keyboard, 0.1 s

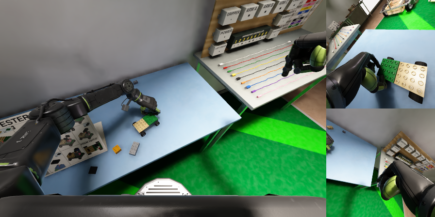R 357 243 302, 0 100 -1, -17 1 99, 0, tips 21 44 81, 17 48 125, 6 43 74, -10 40 66, -23 38 59. L -71 627 409, 2 100 -3, -100 2 6, 16, tips 17 -26 107, 17 -67 108, 7 -45 63, -10 -43 56, -22 -42 51. Base. Head 0 54. Camera 1416, 0 81 59, 100 0 0

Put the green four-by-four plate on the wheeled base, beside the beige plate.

L> x15 thumb 0 4 1 index -1 -4 2
